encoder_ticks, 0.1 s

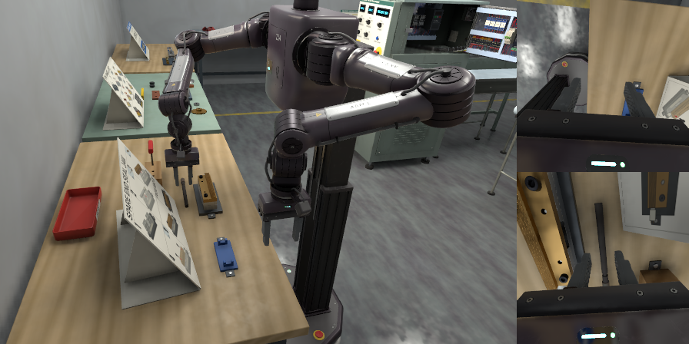R joints 78 21 -112 91 -64 -12 70, 420 -65 64, 0 0 -100, 100 0 0, 34. L joints 89 113 -111 133 -73 -15 17, 226 411 167, 0 0 -100, 100 0 0, 64. Torso joints 901. Base. Camera 478 1036 725, -25 -83 -49, -96 26 4
2934,2287,773,3087,1325,1912,2842,34,3055,3336,783,3556,1222,1880,2241,64,901,0,0,2048

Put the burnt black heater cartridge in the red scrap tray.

2907,2268,744,3045,1369,1904,2821,34,3056,3336,785,3557,1220,1881,2242,64,901,0,0,2048
